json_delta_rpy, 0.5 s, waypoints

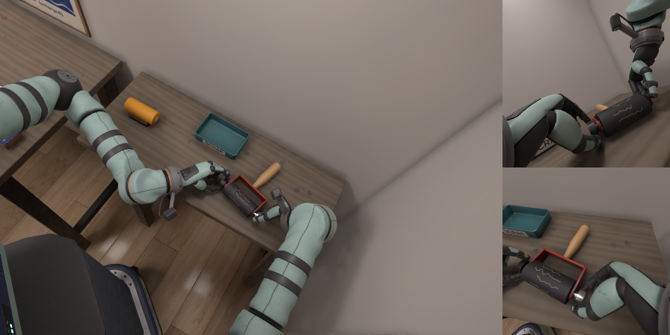R 585 6 844, -63 30 -72, 78 29 -56, 12, tips 13 22 105, 13 56 106, 5 37 62. L 536 124 845, 63 -30 -72, -77 -29 -56, 13, tips 13 -22 105, 13 -58 105, 5 -36 62. Base. Camera 348 -158 1616, 32 34 -89, 89 -44 15

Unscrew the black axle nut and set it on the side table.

{"right": {"position": {"x": -2.6, "y": -0.6, "z": 0.9}, "rotation": {"roll": 7.6, "pitch": -20.5, "yaw": -1.4}, "grip": 0.00, "thumb": {"thumb_x": -0.2, "thumb_y": 10.7, "thumb_z": -2.8}, "index": {"index_x": 0.9, "index_y": -10.0, "index_z": -2.9}, "middle": {"middle_x": 0.0, "middle_y": 0.0, "middle_z": -3.0}}, "left": {"position": {"x": 1.5, "y": -0.5, "z": 0.9}, "rotation": {"roll": -7.9, "pitch": 20.5, "yaw": -1.5}, "grip": 0.00, "thumb": {"thumb_x": 0.9, "thumb_y": -8.5, "thumb_z": -2.0}, "index": {"index_x": 0.9, "index_y": 9.0, "index_z": -1.8}, "middle": {"middle_x": 0.0, "middle_y": 0.0, "middle_z": -2.0}}}
